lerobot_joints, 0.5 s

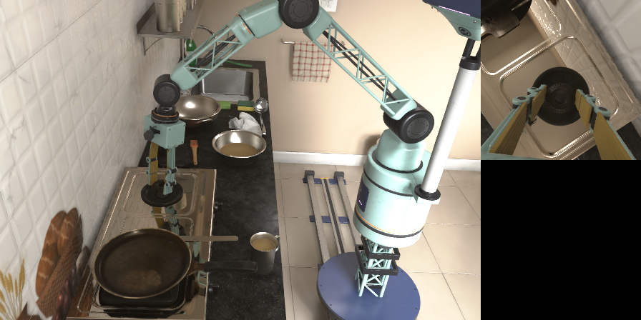R joints -13 45 83 8 44 138, 930 240 174, 10 12 -99, 77 -64 0, 67. Torso joints 153. Base. Camera 661 1488 1083, 0 -84 -54, -100 -2 4
{"j1.pos": -13.0, "j2.pos": 45.3, "j3.pos": 83.3, "j4.pos": 7.6, "j5.pos": 44.5, "j6.pos": 137.7, "grip.pos": 38, "t1.pos": 153.1, "forward.pos": 0.0, "left.pos": 0.0, "turn_left.pos": 0.0}

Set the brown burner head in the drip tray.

{"j1.pos": -13.0, "j2.pos": 46.5, "j3.pos": 83.8, "j4.pos": 7.8, "j5.pos": 43.0, "j6.pos": 137.3, "grip.pos": 32, "t1.pos": 153.1, "forward.pos": 0.0, "left.pos": 0.0, "turn_left.pos": 0.0}
